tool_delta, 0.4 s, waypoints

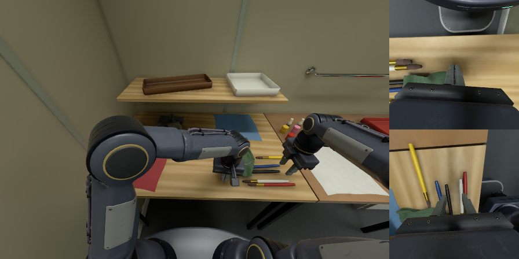R 371 469 287, 0 100 0, 0 0 -100, 38. L 126 531 273, 0 100 0, -99 0 14, 2. Base. Head 0 42. Camera 550, 0 67 74, 100 0 0

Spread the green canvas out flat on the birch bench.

R500500500500500500500 L497506481500500502501 B500500500 E500500
